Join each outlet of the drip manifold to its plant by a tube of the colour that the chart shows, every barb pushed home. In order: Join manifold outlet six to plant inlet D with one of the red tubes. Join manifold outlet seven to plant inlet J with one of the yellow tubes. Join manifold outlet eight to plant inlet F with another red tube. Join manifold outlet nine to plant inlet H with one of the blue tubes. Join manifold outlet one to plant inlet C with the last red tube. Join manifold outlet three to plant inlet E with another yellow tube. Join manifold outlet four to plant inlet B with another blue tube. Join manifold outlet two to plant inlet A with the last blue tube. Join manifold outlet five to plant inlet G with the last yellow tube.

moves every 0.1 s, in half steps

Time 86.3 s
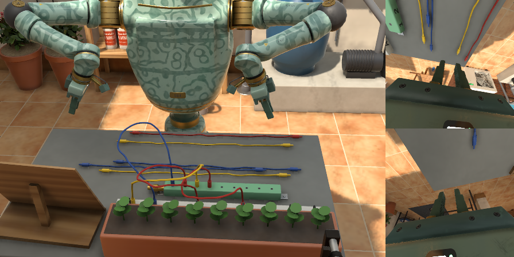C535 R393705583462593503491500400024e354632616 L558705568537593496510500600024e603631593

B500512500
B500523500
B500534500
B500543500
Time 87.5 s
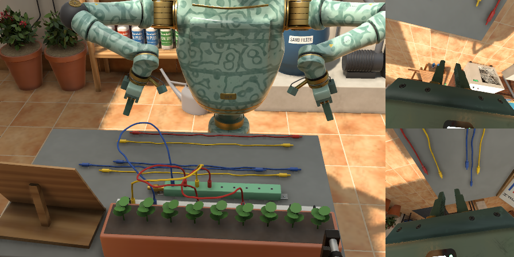C535 R441704578462593503491500400024e401632611 L606705563537593496510500600024e651631588

B500512500
hold
hold
hold
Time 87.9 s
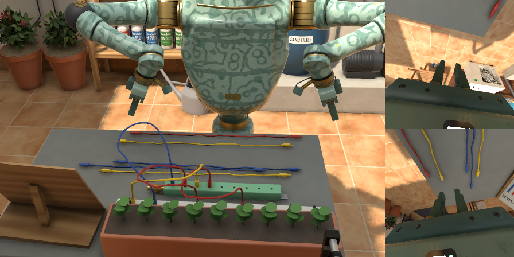C535 R443705578462593503491500400024e405632611 L609705563537593496510500600024e654631588

hold
hold
hold
R500500500500500504500 L496498502499500494500
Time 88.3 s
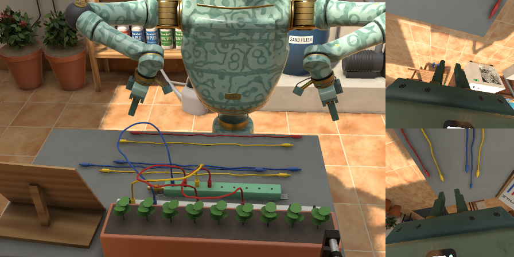C535 R444705578462593503491500400024e404632611 L609705563537593496510500600024e654631588

R502500498501500512500 L493500507499500488500
R506502495502500518500 L476502518498500482500
R510504497502500522500 L459506532498500478500e425480431
R515512505502500524500 L442510546498500476500e392488416
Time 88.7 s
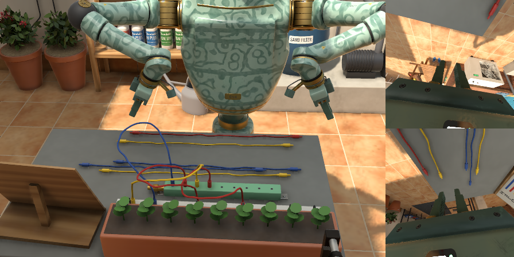C535 R445705577452588504491500400024e410629603 L604705566548588495509500600024e644627578

R517518514502500524500 L429518557500498478500e363492413
R519526528502500520500 L425526559500498480500e348496422
R518532540502500518500e543520450 L425532559498500482500e341512435
R515544553502500516500e544540452 L431542559498500484500
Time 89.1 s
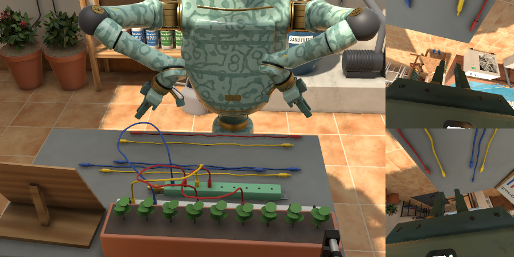C535 R448711582439579506491500400024e421630590 L589711578561579494509500600024e613627562

R516550561501498514500e548546451 L435550556499498486500
R509568569503500512500e534572461 L451568553501498488500
R502572564501500510500e524588474 L464574542501500490500
R493572551501500508500e505596493 L481572528501500492500
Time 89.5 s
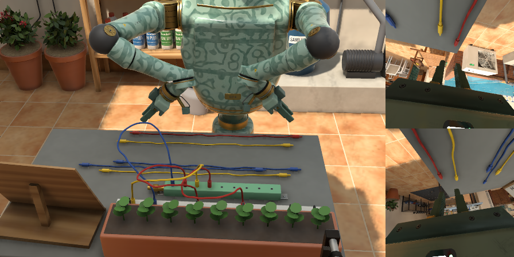C535 R450724595432573506491500400024e429643582 L579723588569572494509500600024e587639557

R489566537501500506500e497586506 L496566518
R488552521e489560513 L507552509500498498500
R489538511 L510540503
R492520505 L506520501
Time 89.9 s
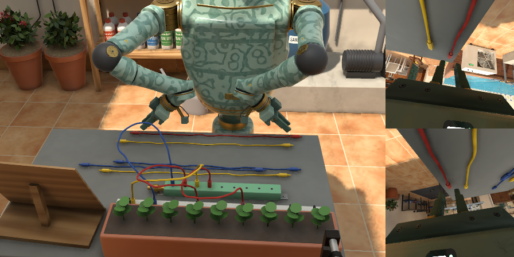C535 R448735600430571507491500400024e428657583 L579735590571570494508500600024e583651558

L502506500
hold
R502498500
hold
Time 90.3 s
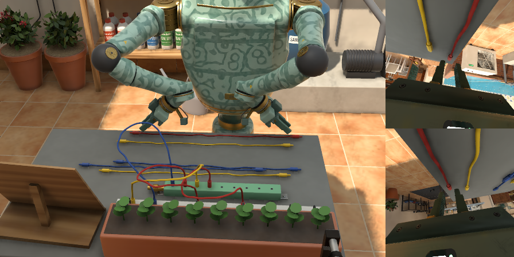C535 R447736600430571507491500400024e427657584 L579736590571570494508500600024e584651558

hold
R502500500
hold
hold
hold
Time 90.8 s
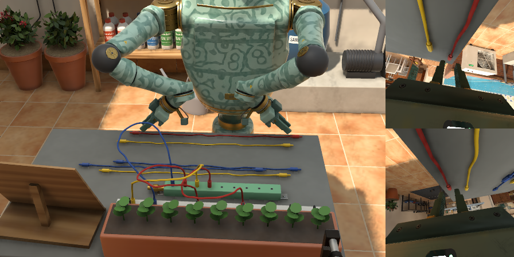C535 R448736600430571507491500400024e428657584 L579736590571571494508500600024e584651558

R486508503500498500500e482516518 L512510501
R473518507e463528536 L522522500500500502500
R469526509502498500500e462532540 L526528500
R473526507e473522531 L524526500
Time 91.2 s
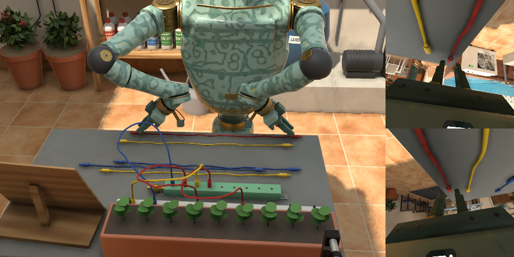C535 R443740601430571506492501400024e422662589 L583740590570571494508500600024e587655557

R482520504e484516520 L520522500
R488514501e489512515 L512514499e520522502
R494508501e491512513 L506508499e522522504
Re493510511 L502504500e516516502
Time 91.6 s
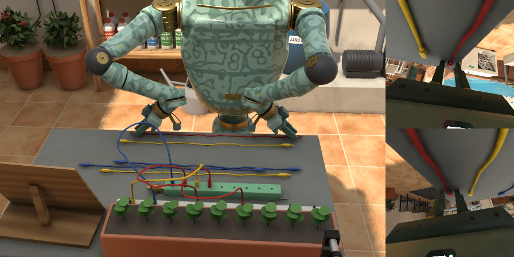C535 R440743601430571506492501400024e419664593 L586743590570571494508500600024e592659558

Le508508501
hold
hold
R500500502500500500476 L502500502500500500476
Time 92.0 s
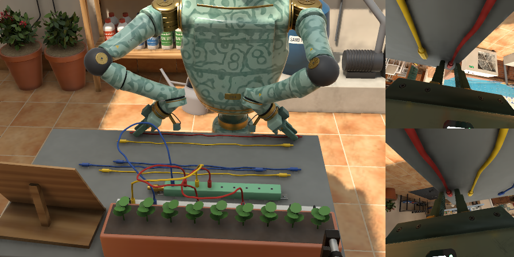C535 R440743601430571506492501400024e418665593 L586743590570571494508500600024e593660558

hold
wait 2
R500500500
hold
hold
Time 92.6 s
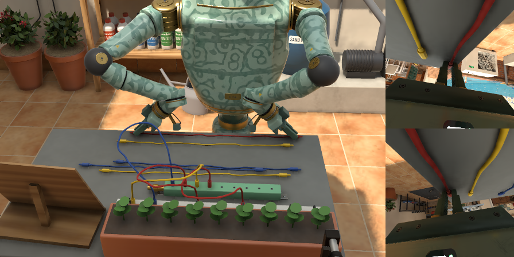C535 R440743601430571506492501400011e418665593 L586743590570571494508500600011e593660558

R500476498498502498500 L500474500500498502500
R502450496498506496500 L498448498500494504500
R507420491499514492500 L497420492499488508500
R515404485499520490500e477420510 L497406488499484512500e550410499
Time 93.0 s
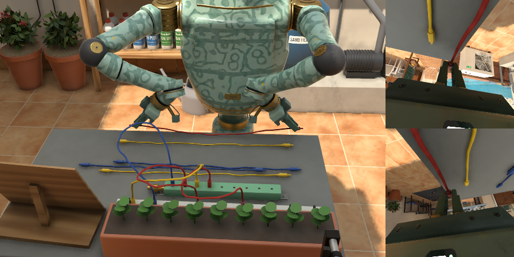C535 R441731600434574509486500401011e416657594 L585731589567574498503501600011e596651557

R522398474499522486500e481418514 L494400482499480514500e567404508
R529402465497524486500e487418511 L492402477499478514500e568410516
R536406456496528484500e495422509 L489408471500476516500
R543412448494530482500 L487416465498474518500
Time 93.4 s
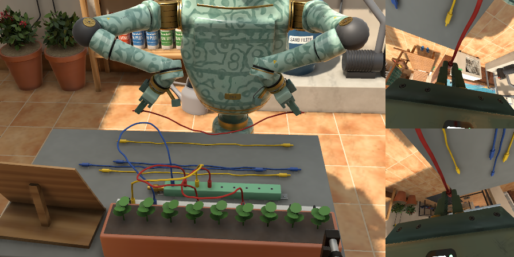C535 R448711592445581518469500405011e413640597 L583712584557582507487500599011e610632560

R551420441492532481500 L484424461496472520500
R554428437490532481500 L484430457496470520500
R560436432490532479500 L484438455494470523500
R562442430488532479500 L482444454492470523500
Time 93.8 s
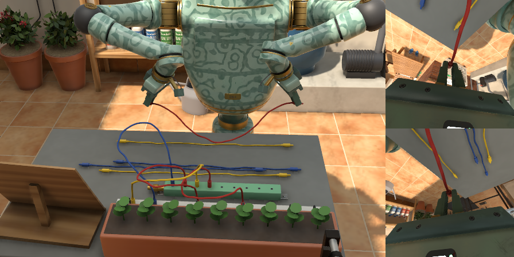C535 R459697579462590523448500415011e416629596 L580698575541590514466500594011e623621567

R564450430486532479500 L481452452490472521500
R565456427484530479500 L481456450490472521500
R569462423482528480500e528494475 L479462450488470523500
R573466421480528480500 L479468450486470523500
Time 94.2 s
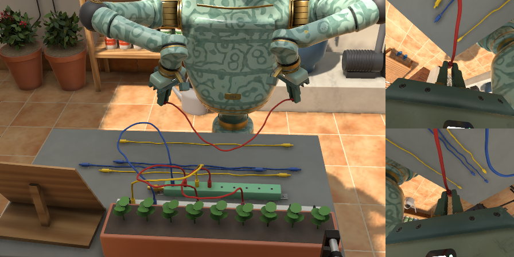C535 R473688564480596519431500427011e422625591 L575689564523596514447500585011e631618573

R575472419478526480500 L479476448484472522500
R577476418478524482500 L479480446484472522500
R577484418476522482500 L479484446482474522500
R578488416474522482500 L479488446480474522500
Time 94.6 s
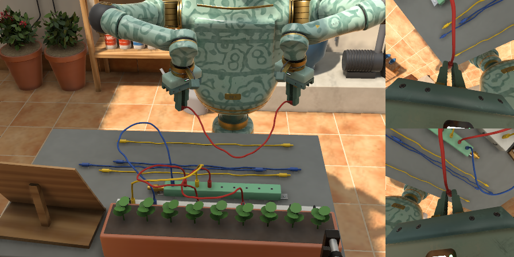C535 R489683547495600507420500440011e430624584 L571685553506600505432500573011e635619575

R580494416472518483500 L477494448478474522500
R583500418472514483500 L477500448476476522500
R581506418470512483500 L477506448474478521500
R583510418468510481500 L477512448472478521500
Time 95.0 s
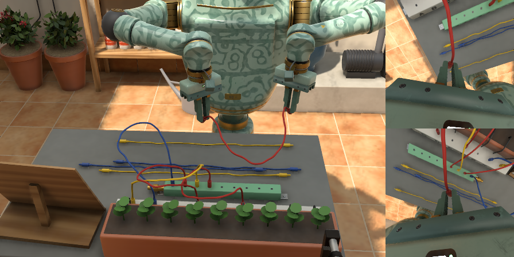C535 R506683530507599488414500449011e441627578 L567685542491599488420500560011e638622576

R583518418468504481500 L475518448472478521500
R581524420468500483500 L475524450470480519500
R581532422466498481500 L475532452470482519500
R579540424466496481500 L478538454468484519500
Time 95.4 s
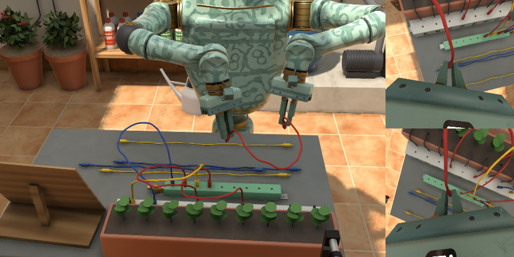C535 R523688513519593468414500449011e451636572 L562691531482592467412500548011e639628574

R576548429466492479500 L478546454465486517500
R572556431466488479500 L478556456465486515500
R564566436466486479500 L478564460465488515500
R559576442468484479500 L478572462467488515500
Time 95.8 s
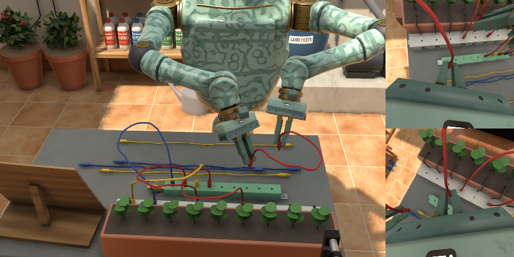C535 R537700499535580451419500442011e459650570 L557703521477579444408500539011e638639572

R552584451472484481500 L481580466471490513500
R544588458478488484500 L483586471475494510500
R531584469487494491500 L486582477
R520576480 L491574485494500503500
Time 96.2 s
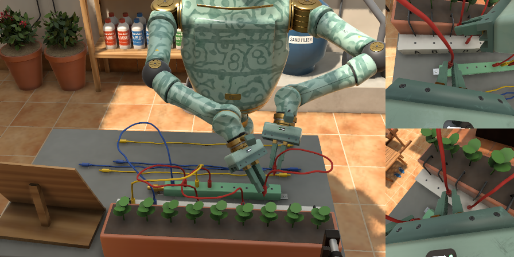C535 R546716491546570445423500436011e468666571 L554720515475570433406500535011e635655569

R509556491 L493554491
R504542498 L496540496498500500500
R502522500 L498520500
hold
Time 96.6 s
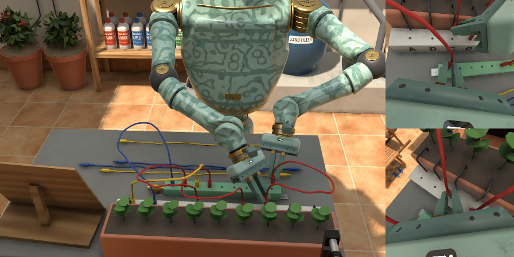C535 R547724489546569444423500436011e473671572 L554727514475569432406500535011e632662569

L500500502
hold
hold
hold
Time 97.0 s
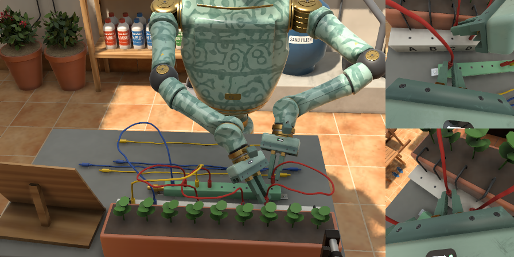C535 R547724489546570445423500436011e473671572 L554727514475569432406500535011e632662569

hold
R498500504
Re496494498
hold
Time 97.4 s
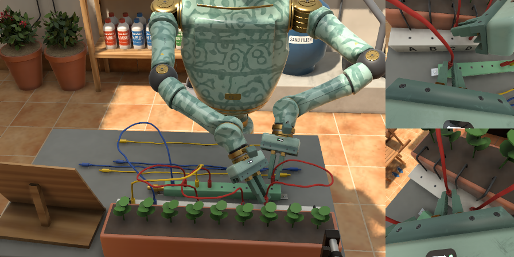C535 R546724490546569444423500436011e472671572 L554727514475569432406500535011e632662569

hold
hold
R500498500
hold
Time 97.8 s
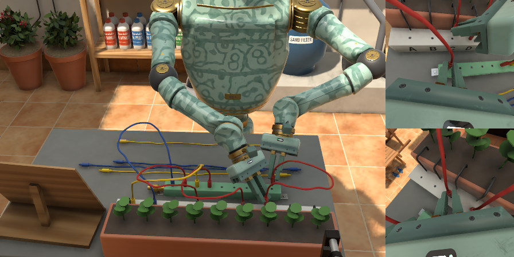C535 R546724490546570445423500436011e472670572 L554727514475569432406500535011e632662569

hold
hold
hold
R500506502 L500506502e494498497
R500514502 L500514502
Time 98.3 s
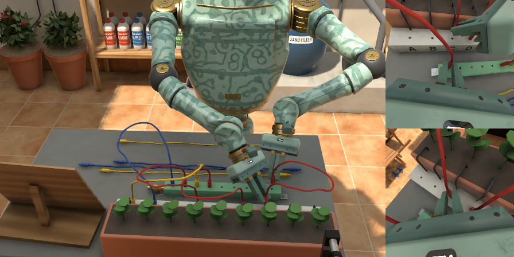C535 R546724490546570445423500436011e473670572 L554728514475569432406500535011e632661569

R500516502 L498516502
R502512502 L498514502
R500512502 L498514502
R500514502 L500514502
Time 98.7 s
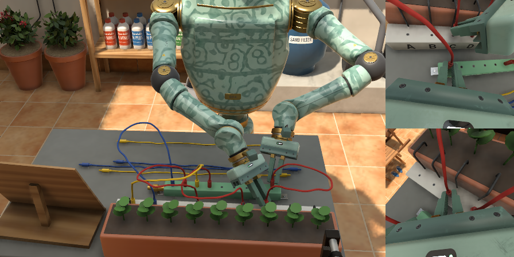C535 R547727490546570445423500436011e474672573 L554731514475569432406500535011e631663569

L500508502
hold
hold
R500504502500498500500
R500508502 L500508502
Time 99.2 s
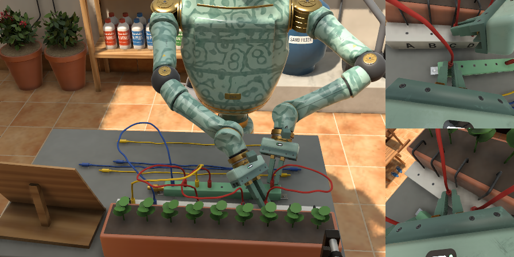C535 R547728490546569444423499436011e474673573 L554732514475569432406500535011e631664569

R500518502 L500516502
R500526502 L500524502
R500528502 L500528500
R500530500 L500530500
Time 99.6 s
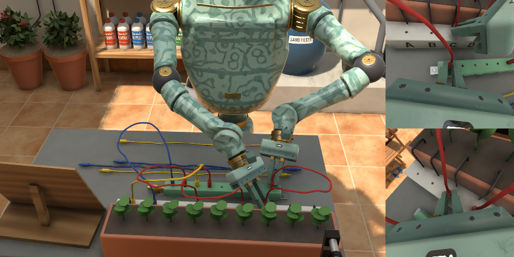C535 R546730490547568443423499436011e475674574 L554734514475568431406501535011e631666570

L500524500
R500518502 L500516502
R500508502 L500508502
R500502502 L500502502
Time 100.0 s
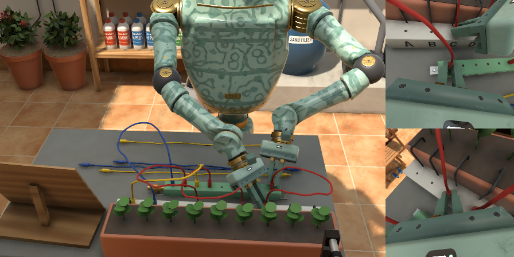C535 R547730490547568443423499436011e475674574 L554734514475568431406500535011e631666570

R500496502 L500496502
R500494502 L500494502
hold
hold
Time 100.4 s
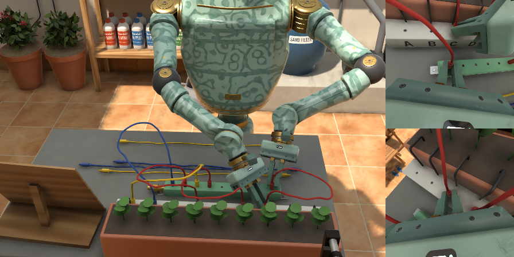C535 R547730490546569445423500436011e475674573 L554734514475569432406500535011e631665569

hold
hold
R500498502 L500498502
hold
hold
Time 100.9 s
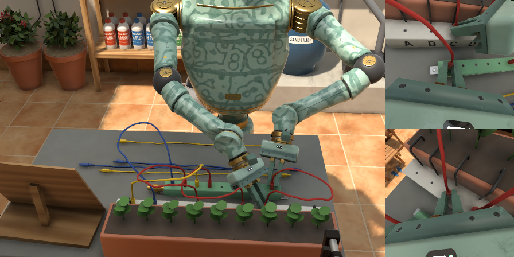C535 R547730490546569444423500436011e475674573 L554734514475569432406500535011e631665569

hold
hold
R500498502500500500513 L500498502500500500513
hold
hold
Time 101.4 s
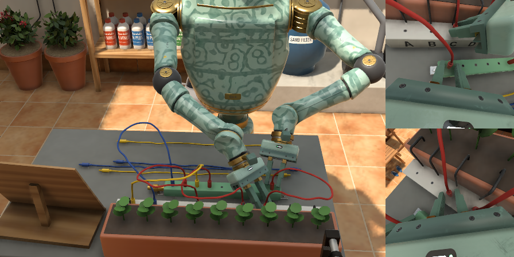C535 R547730490546569445423500436024e475674573 L554734514475569432406500535024e631665569

L500500502
R495494507 L503494508
R489480515 L506480518
R478468526500500504500 L511466527502502498500
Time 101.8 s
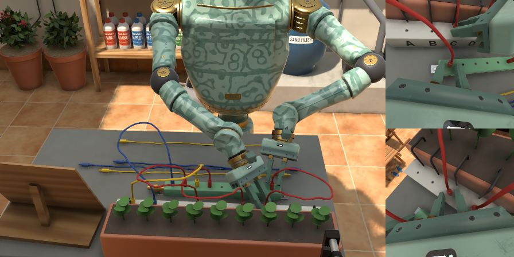C535 R546729491546569445423500436024e472673573 L554732516475569432406500535024e632665570

R470460539503496508500 L512460537505504493500
R459460550505490516500 L512460541509510485500
R451462557508486523500 L512462539514516479500
R448468561511484529500 L507468533518518474500
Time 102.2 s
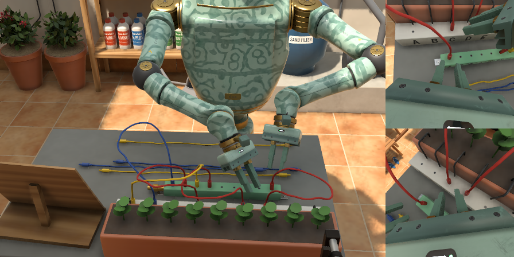C535 R538721500542575449427494432024e458667572 L557724523477575438409506541024e636657571

R446472563511482533500 L507474529519520470500e484440483
R444478564513482533500 L504478526519520470500e474442480
R440482564513482533500 L502480522519520470500
R436484564513482533500 L500484520519520470500
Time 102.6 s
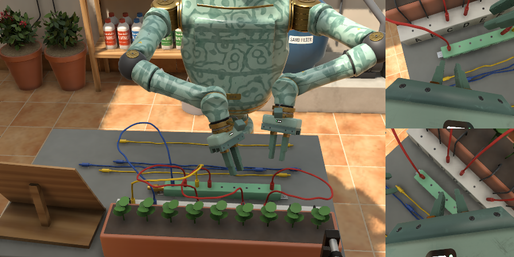C535 R527716513529586459438484423024e449658573 L558719529486586451418518555024e632646567

R434486565513482533500e465450507 L500486518519520470500
R432490563513482533500 L500488516519520472500
R429492561511482533500 L500490516519520472500
R427494559511482533500 L497492514519520470500
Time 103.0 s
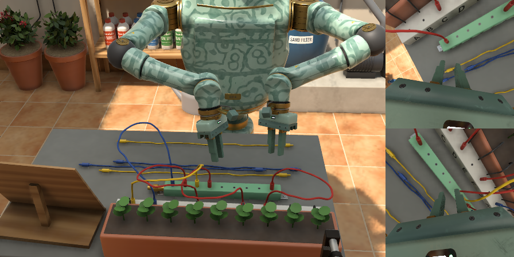C535 R513714526513594468453477415024e441649575 L558717532498593464432525569024e625639564

R423496558513482533500 L497492512517520470500
R419496558513482533500 L497494510517520472500
R419498560513482533500 L497498510519520472500
R419500560513482533500 L497498510519520472500
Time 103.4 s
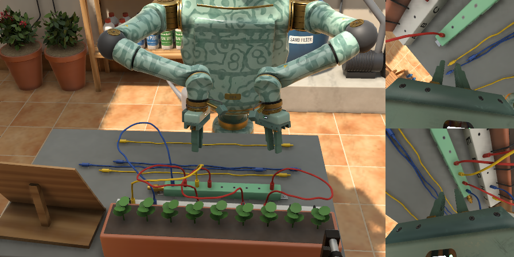C535 R497713538495597475470475408024e434642578 L557716534513596476448527581024e615634561

R415504560513482533500 L495500511517520470500
R413506558511482533500 L495502509517518470500
R411508557511482533500 L495504509517518472500
R411510553513482533500 L497506506517520472500
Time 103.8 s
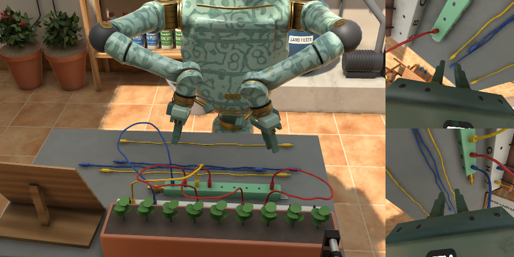C535 R479714549476595480487476404024e428638583 L556716536530594486465525590024e603633559

R408512549513484533500 L499508506517520472500
R405516539511484533500 L499512506517520472500
R404520529511482533500 L499514506517520472500
R401524515511482535500 L499520506517520472500
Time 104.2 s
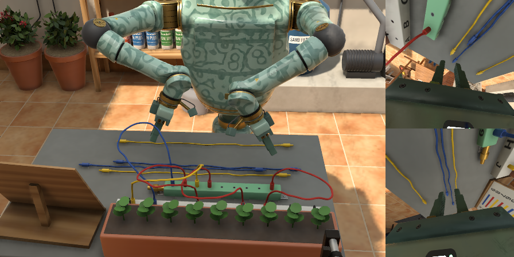C535 R460718557457589483504483402024e421638588 L556719537547588492483518597024e592636557

R402528501511482533500 L500524504517520472500
R402536485511482533500e478544518 L504530504517520472500
R401544473511484533500e481554516 L506538503517518472500
R411550468511486529500e491552509 L508544503516518474500
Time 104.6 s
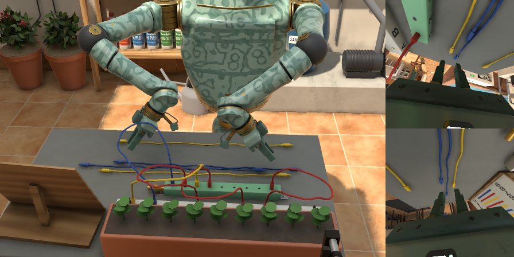C535 R440725555440578483518493402024e417646592 L556725538563578495500506600024e580643558

R429550467508486523500e497552506 L512546501512514481500
R451544474506490518500e499552506 L514544501507510487500e492556503
R468538485 L514538501e508552501
R483528494500498504500 L510528501500502498500
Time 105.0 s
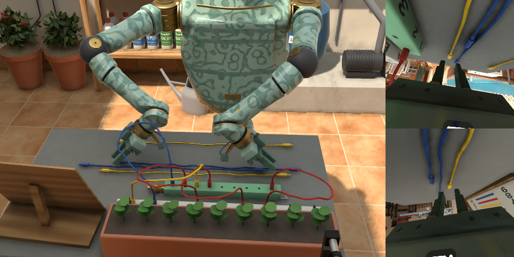C535 R428735549432571482525500403024e416655593 L559734538570571495507500600024e577654559

R494512499
hold
hold
R500500500
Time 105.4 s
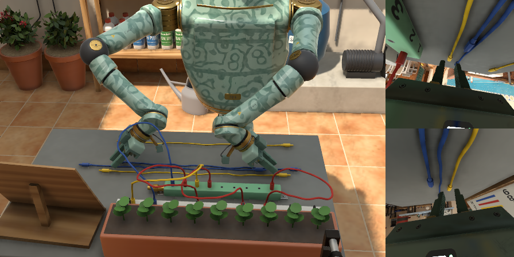C535 R427736549431571482525500403024e416656593 L559736538570571495508500600024e577656559

R494504499500498500493 L508504499
R482512498 L522514500
R474520496 L528524499500498500500
R474522496 L528526499
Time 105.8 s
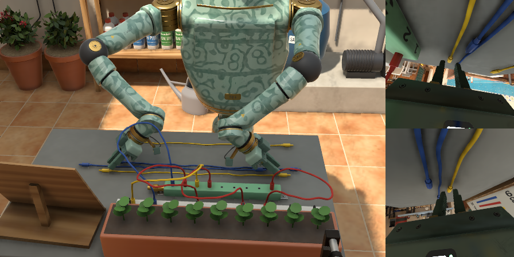C535 R424739548432570481526500403017e415657594 L563739538570571495507500600024e580657559

R480522498 L522524500
R486516497 L516518500
R492510499 L510510501
R496506500 L504506500
